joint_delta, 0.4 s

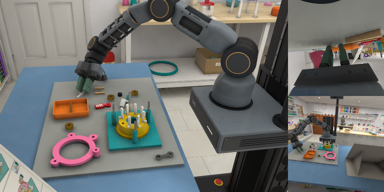R joints 32 57 75 57 66 55, 602 -170 34, 38 66 -65, -87 50 1, 20. Torso joints 510. Base. Camera 529 799 573, -15 -84 -52, -99 16 3

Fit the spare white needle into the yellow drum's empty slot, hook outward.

R497505495499501500480
